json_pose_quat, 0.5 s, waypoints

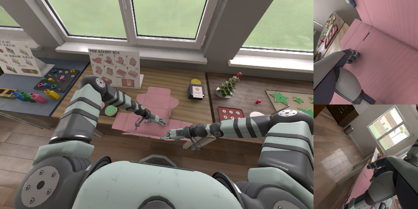R 289 -44 85, -2 40 -92, -17 90 39, 61, tips 12 -10 103, 13 89 104, 5 37 63, -9 34 55. L 405 59 -3, 2 -1 -100, 5 100 -1, 81, tips 13 31 89, 20 -108 91, 2 -111 90, -10 -111 88. Base. Head 7 58. Camera 120 8 738, 52 7 -85, 12 -99 0
{"right": {"position": [0.289, -0.044, 0.085], "rotation": [0.009, -0.083, 0.976, 0.203], "gripper": 0.061, "thumb": [0.012, -0.010, 0.103], "index": [0.013, 0.089, 0.104], "middle": [0.005, 0.037, 0.063], "ring": [-0.009, 0.034, 0.055]}, "left": {"position": [0.405, 0.059, -0.003], "rotation": [0.008, 0.022, 1.000, -0.006], "gripper": 0.081, "thumb": [0.013, 0.031, 0.089], "index": [0.020, -0.108, 0.091], "middle": [0.002, -0.111, 0.090], "ring": [-0.010, -0.111, 0.088]}, "base": [0.000, 0.000, 0.000], "head": [0.125, 1.013]}

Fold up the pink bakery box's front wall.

{"right": {"position": [0.281, -0.043, 0.063], "rotation": [0.011, -0.010, 0.989, 0.148], "thumb": [0.013, -0.010, 0.104], "middle": [0.005, 0.036, 0.063], "ring": [-0.008, 0.033, 0.056]}, "left": {"position": [0.399, 0.065, -0.017], "rotation": [0.001, 0.027, 0.999, 0.026], "thumb": [0.012, 0.029, 0.091], "index": [0.025, -0.108, 0.092], "middle": [0.002, -0.087, 0.101]}}
